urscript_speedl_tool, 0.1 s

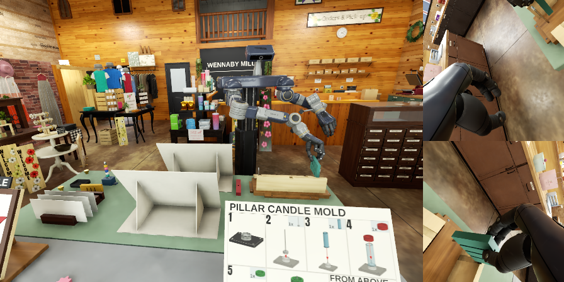R 536 423 964, -7 91 -41, 99 1 -13, 10, tips 15 32 125, 24 58 125, 6 56 125, -11 43 56, -22 42 51. L 708 347 1172, 34 94 0, -1 0 100, 24, tips 15 -27 124, 24 -66 125, 6 -66 125, -10 -40 66, -21 -39 60. Base. Camera 1446, -1 30 95, 100 3 0

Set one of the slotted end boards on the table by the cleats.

speedl(in_tool([-0.002, 0.000, -0.007, 0.05, -0.32, -0.07]), a=5) # right
rq_move(255) # right
set_thumb([0.000, 0.000, 0.000]) # right
set_index([0.000, 0.000, 0.000]) # right
set_middle([0.000, 0.000, 0.000]) # right
set_ring([0.000, 0.000, 0.000]) # right
set_little([0.000, 0.000, 0.000]) # right
speedl(in_tool([0.000, 0.000, 0.000, 0.00, 0.00, 0.00]), a=5) # left
rq_move(190) # left
set_thumb([0.000, 0.000, 0.000]) # left
set_index([0.000, 0.000, 0.000]) # left
set_middle([0.000, 0.000, 0.000]) # left
set_ring([0.000, 0.000, 0.000]) # left
set_little([0.000, 0.000, 0.000]) # left
set_base([0.000, 0.000, 0.00])
